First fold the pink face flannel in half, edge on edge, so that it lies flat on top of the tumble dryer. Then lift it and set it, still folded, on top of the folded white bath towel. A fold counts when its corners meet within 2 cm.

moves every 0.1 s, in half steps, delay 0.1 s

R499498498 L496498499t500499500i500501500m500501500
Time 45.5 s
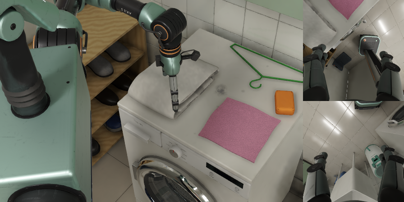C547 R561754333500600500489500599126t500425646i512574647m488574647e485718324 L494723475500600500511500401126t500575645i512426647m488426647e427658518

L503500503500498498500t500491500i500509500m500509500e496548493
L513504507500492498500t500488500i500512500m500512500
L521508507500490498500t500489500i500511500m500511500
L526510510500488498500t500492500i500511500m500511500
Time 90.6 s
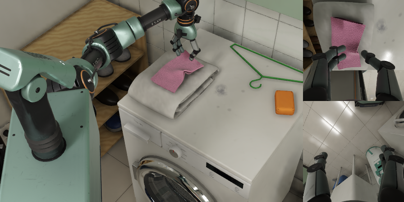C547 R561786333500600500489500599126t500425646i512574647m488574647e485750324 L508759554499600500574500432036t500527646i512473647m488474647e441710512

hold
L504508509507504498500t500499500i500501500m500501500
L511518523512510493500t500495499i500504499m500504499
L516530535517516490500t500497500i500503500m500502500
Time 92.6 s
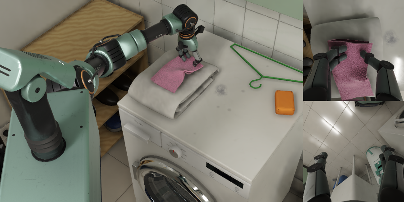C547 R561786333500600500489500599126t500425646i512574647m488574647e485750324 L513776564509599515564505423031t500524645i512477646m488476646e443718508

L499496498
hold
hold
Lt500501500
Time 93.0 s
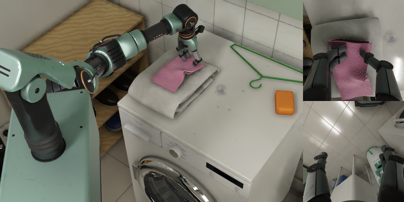C547 R561786333500600500489500599126t500425646i512574647m488574647e485750324 L513776564509599514564505423030t500524646i512477646m488476647e443718508

hold
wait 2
L498502500t500501500
hold
hold
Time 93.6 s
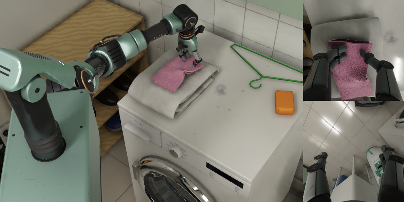C547 R561786333500600500489500599126t500425646i512574647m488574647e485750324 L513776564509599514564505423031t500524645i512477646m488477647e443718508

hold
Lm500500499
L497500503502494500500
L499500512502486500500
L500500518500480498500
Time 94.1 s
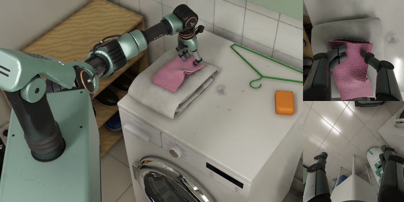C547 R561786333500600500489500599126t500425646i512574647m488574647e485750324 L513776565508598515566506425031t500525645i512477646m488478646e444718508

L499500520500478498500m500498501
L497498520500480500500
L497498520502480500500
L498500516502484500500m500497501
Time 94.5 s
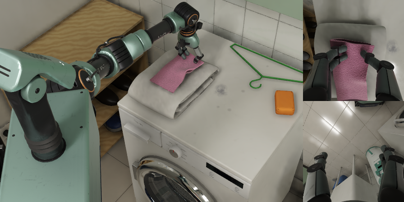C547 R561786333500600500489500599126t500425646i512574647m488574647e485750324 L513776569507599516576505435031t500525645i512477646m488478646e449718507

L499500506m500497501
Lm500497502
Lm500496502
Lt500499501
L497488497
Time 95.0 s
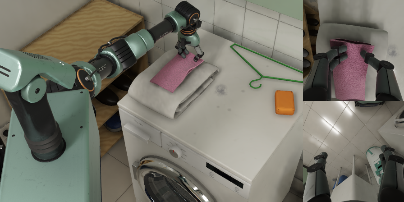C547 R561786333500600500489500599126t500425646i512574647m488574647e485750324 L513776571506598517579506439031t500525645i512477646m488478647e451717506

L497470495t500499500
L498458493
L498456491m500501499
L496466493
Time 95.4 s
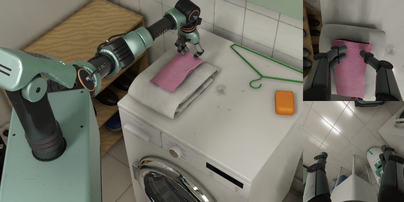C547 R561786333500600500489500599126t500425646i512574647m488574647e485750324 L513772570506598517579506439031t500524646i512477646m488474648e449716508

Lt500501500m500502499
hold
hold
L510488478498500500500t500505500i500495501m500495500
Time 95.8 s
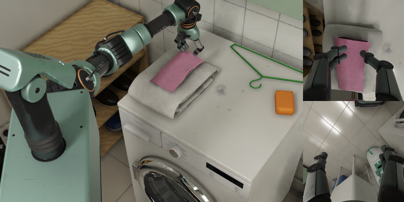C547 R561786333500600500489500599126t500425646i512574647m488574647e485750324 L513768570506598517579506439031t500525646i512477646m488476647e448715509

L519476455496502501500t500513500i500486501m500487500
L528468435491504504500t500520500i500479500m500479500
L535462422489506503500t500524500i500475500m500475500
L543458414489506503500m500482500
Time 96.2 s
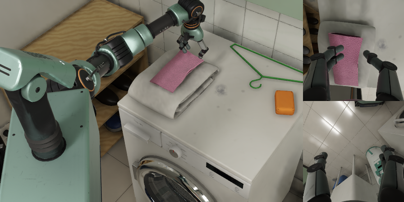C547 R561786333500600500489500599126t500425646i512574647m488574647e485750324 L516764562505599514578505438054t500536646i512465647m488465647e449716508

L543458414488506505500
L541460415488506505500
L537462423489506503500
L528470437491506504500
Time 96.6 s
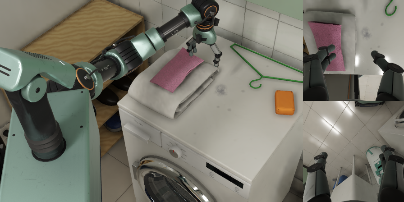C547 R561786333500600500489500599126t500425646i512574647m488574647e485750324 L526756545502600505575502434089t500553646i512448647m488448647e457718504

L519478455493504502500
L510486476
hold
L497498497
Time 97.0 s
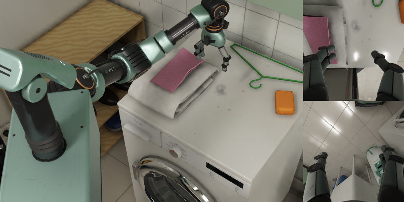C547 R561786333500600500489500599126t500425646i512574647m488574647e485750324 L531752535500600501574500432089t500554646i512447647m488447647e463719501

hold
hold
hold
hold
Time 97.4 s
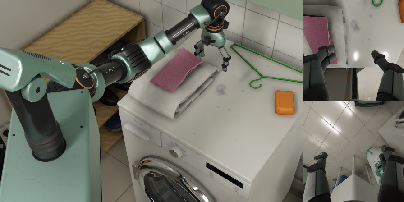C547 R561786333500600500489500599126t500425646i512574647m488574647e485750324 L531752535500600501574500432089t500554646i512447647m488447647e463719501

hold
hold
hold
hold
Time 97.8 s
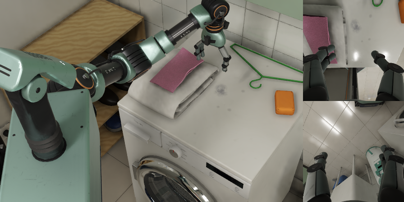C547 R561786333500600500489500599126t500425646i512574647m488574647e485750324 L531752535500600500574500432089t500554646i512447647m488447647e463719501

hold
hold
hold
hold
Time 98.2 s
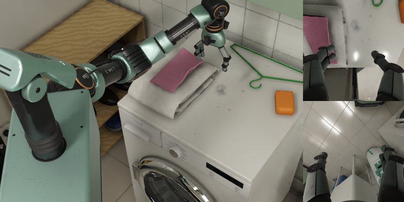C547 R561786333500600500489500599126t500425646i512574647m488574647e485750324 L531752535500600500574500432089t500554646i512447647m488447647e463719501

done
